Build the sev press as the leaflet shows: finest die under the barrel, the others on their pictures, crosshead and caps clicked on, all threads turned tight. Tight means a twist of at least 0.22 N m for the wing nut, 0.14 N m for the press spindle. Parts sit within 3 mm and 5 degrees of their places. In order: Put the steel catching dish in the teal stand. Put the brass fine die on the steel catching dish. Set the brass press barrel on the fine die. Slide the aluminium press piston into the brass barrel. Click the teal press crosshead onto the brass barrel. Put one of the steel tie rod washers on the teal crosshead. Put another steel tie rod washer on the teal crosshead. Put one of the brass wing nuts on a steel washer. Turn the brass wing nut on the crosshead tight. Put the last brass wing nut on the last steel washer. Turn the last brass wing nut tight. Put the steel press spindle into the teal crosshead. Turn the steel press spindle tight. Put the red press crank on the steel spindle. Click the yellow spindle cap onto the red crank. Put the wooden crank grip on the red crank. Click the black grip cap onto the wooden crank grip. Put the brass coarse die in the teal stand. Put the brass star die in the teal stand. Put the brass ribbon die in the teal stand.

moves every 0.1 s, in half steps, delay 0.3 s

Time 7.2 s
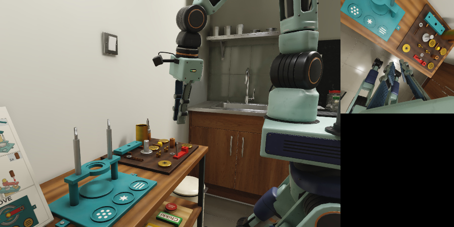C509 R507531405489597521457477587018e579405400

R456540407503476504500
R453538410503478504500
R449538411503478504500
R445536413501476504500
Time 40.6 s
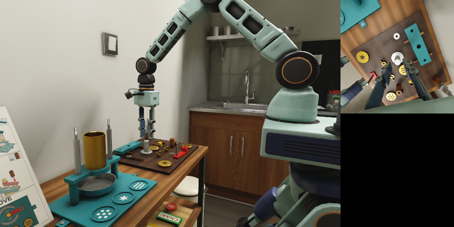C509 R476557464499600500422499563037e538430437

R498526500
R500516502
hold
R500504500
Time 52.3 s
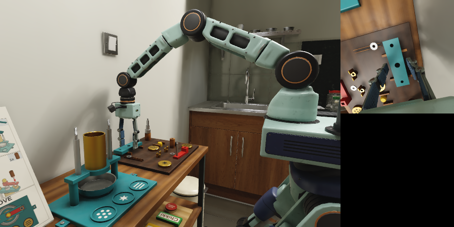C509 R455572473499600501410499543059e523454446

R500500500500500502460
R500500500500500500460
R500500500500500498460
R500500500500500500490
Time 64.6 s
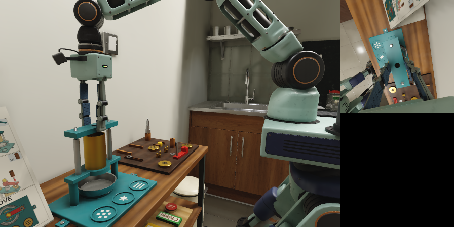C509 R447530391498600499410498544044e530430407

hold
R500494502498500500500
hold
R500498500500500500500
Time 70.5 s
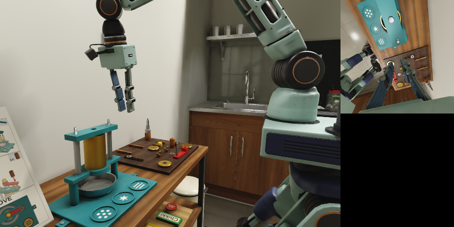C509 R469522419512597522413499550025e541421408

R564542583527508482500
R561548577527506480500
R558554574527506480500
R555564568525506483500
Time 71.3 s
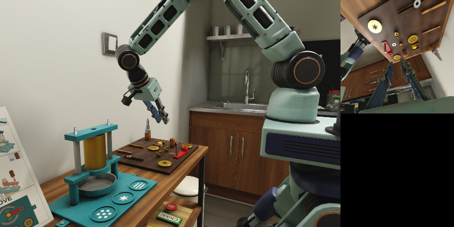C509 R495542454538574555419499558025e529431407

R517586523514504489500
R509570512507502494500
R505552505504500497500
R502534502
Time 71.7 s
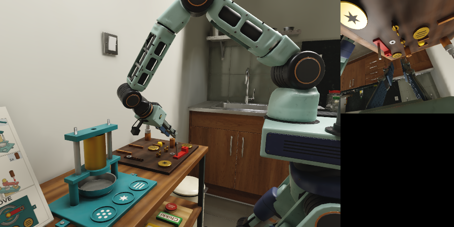C509 R502561463550558564422499562025e515451405

R500520500
R500508500
hold
hold
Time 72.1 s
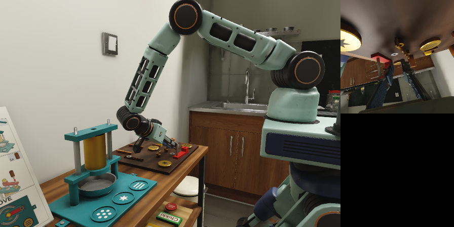C509 R503572464552555565422499562025e511459405

hold
R497508496
R497518495498502500500
R497518496
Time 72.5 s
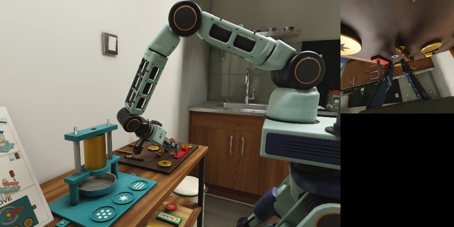C509 R503572464551556565422499562025e511459405

R498512500
R500510500
R500510500
hold
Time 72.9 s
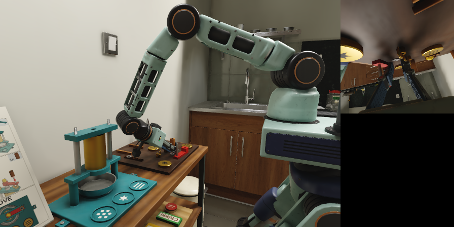C509 R502575464552556564422500563025e510462406

R500508500498500502490
R500508500498500502490
R500508500498500500490
R498508500498500500480
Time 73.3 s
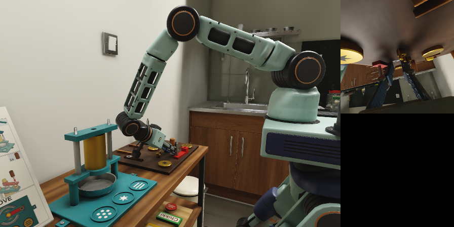C509 R502576464552556565422499563025e510462405

R498508500
hold
hold
hold
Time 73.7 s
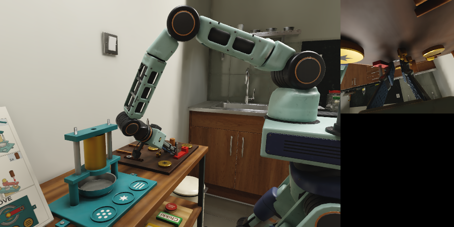C509 R503576464552556564423499563019e510462406

R501498506
R504486511
R510476518
R515472521
R516466519
R517454515
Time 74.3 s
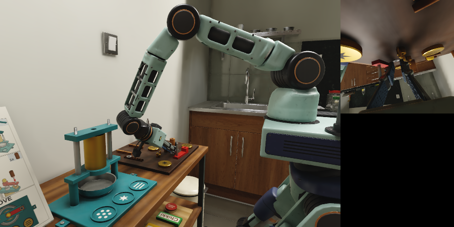C509 R503574465552557564422500563019e511459407

R518434507500498500500
R518416500
R512404487502494500500
R499402474502490500500
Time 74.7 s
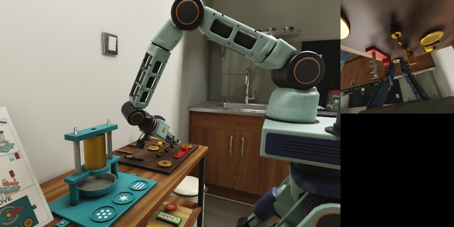C509 R507565469552557564422500563019e516449408

R479410457502486498500
R462422447502486498500
R448434437502486498500
R441440431502484498500
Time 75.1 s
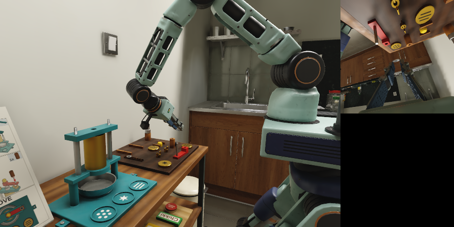C509 R508544465547557567418499558019e527433403

R436450429500484498500
R432454428500484500500
R432458430500484500500
R430460427500482500500
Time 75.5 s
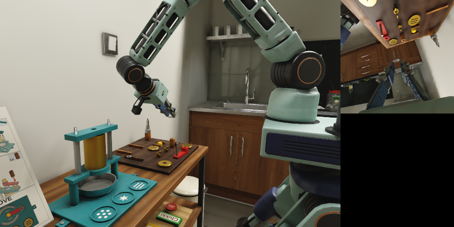C509 R497530451539557573412499548019e532429397

R430462427502484500500
R430464427502484500500
R430468427500484500500
R429472425500482500500
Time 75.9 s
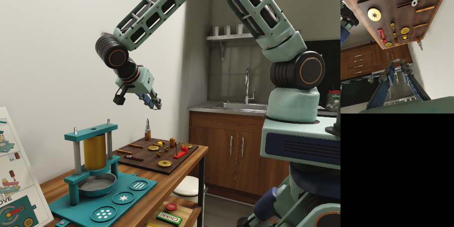C509 R483521435530557577407500536019e532431391

R429482423500482500500
R428494421500484502500
R434514430500488502500
R442530438500490500500
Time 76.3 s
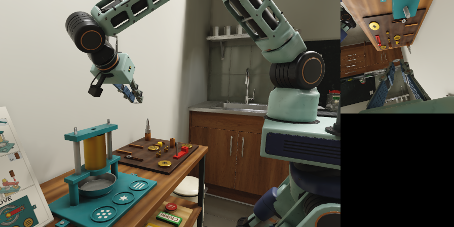C509 R468514418520557580403500525019e528437384

R461540459500494500500
R481540479
R495532495
R498520500
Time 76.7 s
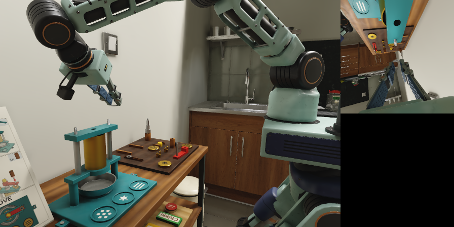C509 R455517403514557581401500517019e521450376

hold
hold
hold
R499500496
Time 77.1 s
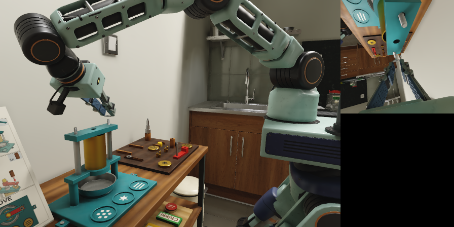C509 R453523402513557581401499517019e520453375

R496502489
R492502481
R490502482
R490500482
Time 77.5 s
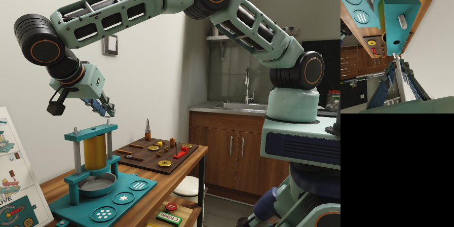C509 R453523401513557581401499517019e520454375

R490500482
R490500482
R490500484
R490502484
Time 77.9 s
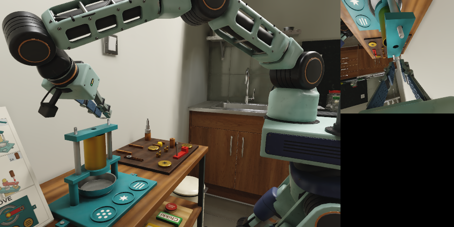C509 R451523396513557581401499517019e518458373

R490502482
R490502482
R490500482
R492500483
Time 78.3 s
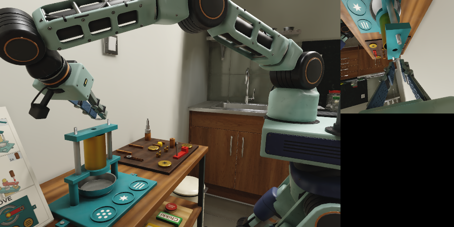C509 R449523392513557581401499517019e517464371

R492500483
R490500482
R490502482
R493502495502504500500e495554487
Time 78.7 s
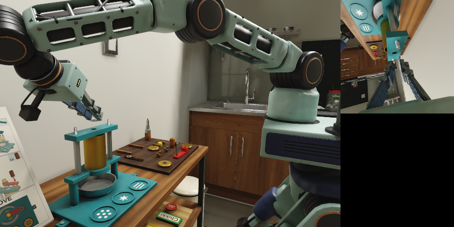C509 R447523388513557581401499516019e516470369

R494502501500506502500e491568486
R492500481500498502500e492576489
R494500473500492500500e495550495
Re497518496
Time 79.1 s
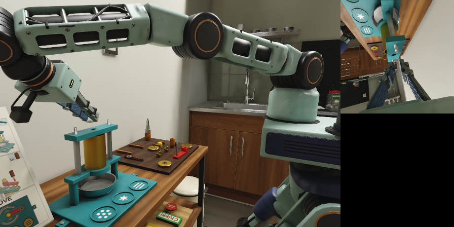C509 R445524387515557581402499519019e515482366

hold
hold
hold
hold
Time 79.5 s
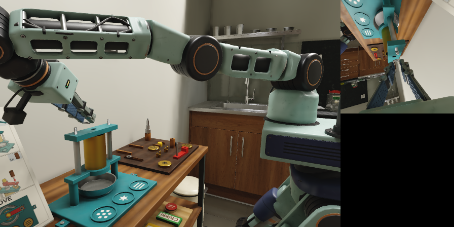C509 R445524383512557581401499516019e514489365

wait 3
R497496495500494500500
R496494491500486500500
R497494486500476502500e540382467
R495494485500470502500
R494494483498466500500
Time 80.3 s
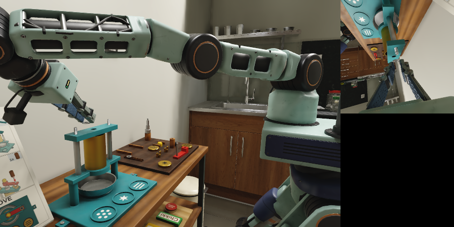C509 R444523383511556582401499513019e516480364

R494498483498464498500
R494500483500464500500
R494502483500468500500
R496502489500474500500
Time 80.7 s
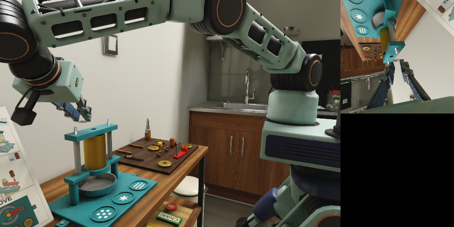C509 R443522379491556582400499490019e527459359

R496502493500480500500
R498502492500488500500
R498502492500494498500
hold
